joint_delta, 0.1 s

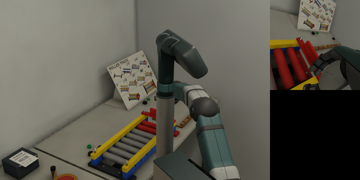R joints -68 43 65 35 12, 315 681 153, -11 7 -99, 53 85 0, 30, tips 15 24 124, 24 69 125, 7 69 125. Torso joints 499. Base. Camera -548 -484 955, 46 78 -41, 86 -52 -2

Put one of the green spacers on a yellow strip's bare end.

R498496504509474501t500500500m500500500 B500500500
